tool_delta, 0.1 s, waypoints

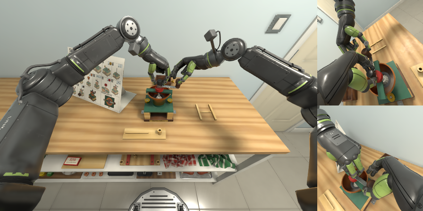R 81 273 435, -61 76 -22, -34 0 94, 37, tips 15 21 124, 24 73 125, 6 73 126, -10 41 66, -22 39 59. L 1 285 425, -2 100 -1, -99 -2 -12, 21, tips 16 -30 123, 24 -65 125, 6 -67 125, -10 -40 60, -21 -39 55. Base. Head 0 46. Camera 499, 0 72 70, 100 0 0

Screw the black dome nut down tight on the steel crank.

R501500501500500500501t500501500i500500500m500500500r500500500l501500499 L499500500501500452510t499506501i500496500m501496500r500499504l500500503 B500500500 E504499
